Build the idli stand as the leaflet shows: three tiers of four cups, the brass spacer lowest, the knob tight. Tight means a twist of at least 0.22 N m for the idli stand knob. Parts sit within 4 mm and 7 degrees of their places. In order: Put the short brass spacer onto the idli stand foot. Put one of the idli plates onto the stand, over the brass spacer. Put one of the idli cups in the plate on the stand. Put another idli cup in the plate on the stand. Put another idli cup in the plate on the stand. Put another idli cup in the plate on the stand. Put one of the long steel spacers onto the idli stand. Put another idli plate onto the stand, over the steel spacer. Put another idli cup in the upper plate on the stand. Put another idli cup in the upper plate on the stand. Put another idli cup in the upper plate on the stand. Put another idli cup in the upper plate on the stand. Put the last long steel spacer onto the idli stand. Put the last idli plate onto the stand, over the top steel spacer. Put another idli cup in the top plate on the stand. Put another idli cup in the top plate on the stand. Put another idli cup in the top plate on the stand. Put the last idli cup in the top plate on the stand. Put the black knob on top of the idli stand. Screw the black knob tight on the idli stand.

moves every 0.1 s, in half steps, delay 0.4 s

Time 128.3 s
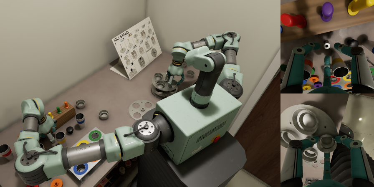C546 R566716482500600500548500412048t500467646i527516647m471516646e635647493 L402725390499599511537490592043t500530647i525485646m475485646e430658319

R504500499t500502499i498499499m503499499 L502546499t500494499i496502500m504502500
Rt500499500i501500500m499500500 L502556499t500494500i496502500m504502500
Rt500498500i502501500m498501500 L502548499t500496500i496502500m504502500
R502496499t500497500i503502500m497502500 L502530499t500496500i496502500m504502500
R502490499t500496500i503502500m496502500 Lt500495500i496502500m504502500
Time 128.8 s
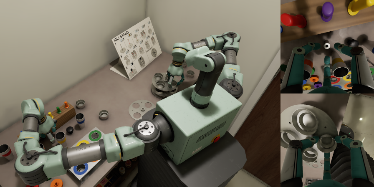C546 R566716482500600501548500412048t500467646i527515647m471516646e635648493 L402727390499599511537490592040t500528647i524486646m476486646e430659320

R502480499t500496500i505503500m497502500 Li496503500m504503500
R504468499m498502500 Lt500496500i496503500m504503500
R505450502 Lt500495500i496503500m504503500
R505434509 Lt500495500i496502500m504502500
